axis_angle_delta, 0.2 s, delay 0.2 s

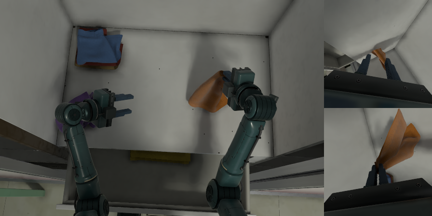R 593 -176 1034, 66 22 -71, -73 -1 -68, 7. L 520 128 933, 35 -72 -60, 78 -12 61, 41. Base. Camera 237 15 1916, 27 0 -96, 5 -100 1

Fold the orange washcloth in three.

right position: 0.7 1.9 3.4; rotation: 0.27 -0.91 0.32 6.2; gripper: 0.5
left position: 1.3 -0.8 0.3; rotation: -0.73 0.66 0.18 15.4
base: 0.0 0.0 0.0
